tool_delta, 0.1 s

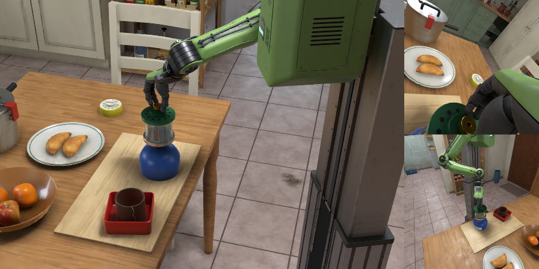R -117 837 1381, -2 100 4, -62 -4 78, 31, tips 15 24 124, 24 70 125, 6 70 125, -10 41 62. Base. Camera 1086, 1 56 83, 100 -1 0

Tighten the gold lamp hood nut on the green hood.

R500500500500504452501t500499500i500500500m501500500r500499504 B500500500
